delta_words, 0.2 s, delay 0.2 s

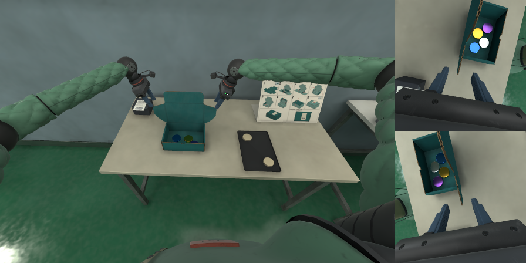R 109 528 674, -35 94 2, 4 0 100, 50. L -252 528 688, 34 94 -1, -4 0 -100, 51. Base. Head -12 48. Camera 1553, 0 75 66, 100 0 0

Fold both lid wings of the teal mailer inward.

R left 3 down 1 tipaway 0 L left 1 down 1 away 1 tipaway 0
